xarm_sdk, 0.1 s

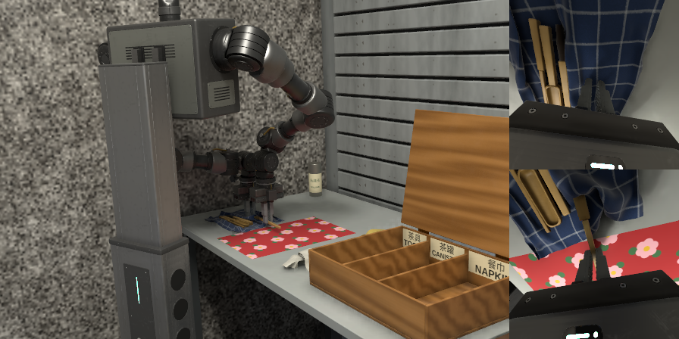R 379 -77 34, 0 0 -100, 91 -43 0, 8. L 450 51 13, 0 0 -100, 90 -43 0, 10. Base. Camera -1256 -1229 639, 79 58 -21, 58 -81 -6
right.set_servo_cartesian([379.4, -77.0, 34.4, -180.0, 0.1, 64.8])
right.set_gripper_position(61)
left.set_servo_cartesian([450.4, 51.5, 13.1, 179.9, 0.0, 64.8])
left.set_gripper_position(79)
base.move(0.0, 0.0, 0.0)

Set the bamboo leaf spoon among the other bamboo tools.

right.set_servo_cartesian([378.0, -82.3, 34.3, -179.9, 0.1, 64.8])
right.set_gripper_position(2)
left.set_servo_cartesian([449.6, 51.3, 10.9, 179.9, 0.0, 64.8])
